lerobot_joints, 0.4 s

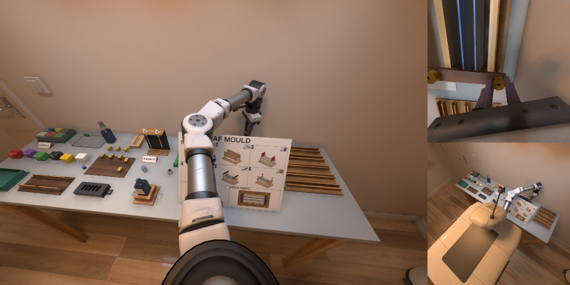R joints -20 96 93 59 83 91 32, 889 -111 992, 0 1 -100, 95 32 0, 24. Torso joints 690. Base. Camera 252 8 1486, 73 7 -68, 10 -100 0
{"j1.pos": -19.8, "j2.pos": 96.4, "j3.pos": 93.3, "j4.pos": 59.2, "j5.pos": 83.1, "j6.pos": 91.0, "j7.pos": 31.8, "grip.pos": 22, "t1.pos": 689.5, "forward.pos": 0.0, "left.pos": 0.0, "turn_left.pos": 0.0}

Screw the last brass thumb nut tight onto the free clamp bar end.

{"j1.pos": -20.2, "j2.pos": 95.9, "j3.pos": 92.2, "j4.pos": 59.8, "j5.pos": 84.1, "j6.pos": 91.1, "j7.pos": 69.8, "grip.pos": 0, "t1.pos": 689.6, "forward.pos": 0.0, "left.pos": 0.0, "turn_left.pos": 0.0}
